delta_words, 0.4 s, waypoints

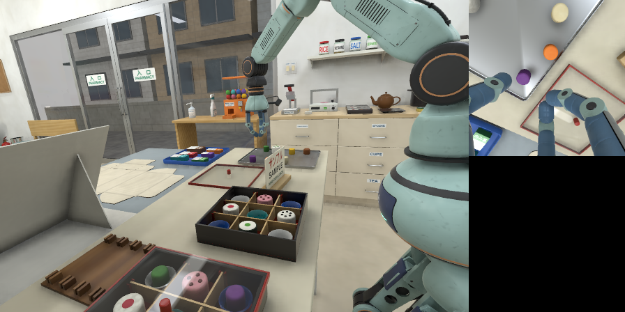R 84 184 950, 1 100 -1, -32 -1 -95, 29, tips 0 -52 146, 7 3 146, -7 3 146. Base. Camera 320, -2 27 96, 100 7 0

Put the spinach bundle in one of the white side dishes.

R right 37 down 10 away 161 cw 15 close 1t500501500i500500500m501500500 B500500500
